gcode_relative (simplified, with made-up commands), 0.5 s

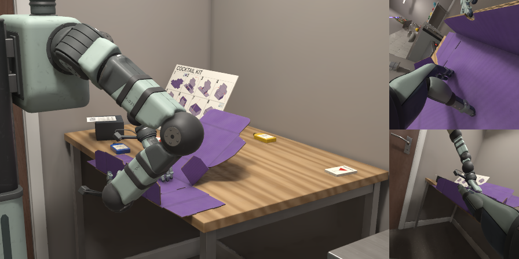R 174 -76 769, -5 69 -72, 71 53 46, 25, tips 47 87 62, 23 121 81, 4 129 85, -25 120 81. L 376 20 772, 7 -3 -100, -5 100 -3, 81, tips 13 11 103, 18 -89 104, 4 -90 105, -10 -90 102. Base. Camera -357 -1296 1307, 54 81 -25, 83 -55 1

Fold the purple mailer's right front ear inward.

T1 G91 G1 X-17.5 Y-27.5 Z-0.9 A-11.1 B-1.3 C11.8 S25.2
T1 M100 (ring) 13.1 -0.3 5.0
T2 G91 G1 X0.0 Y0.0 Z0.0 A0.0 B0.0 C0.0 S72.9
T2 M100 (middle) -0.1 0.5 1.3
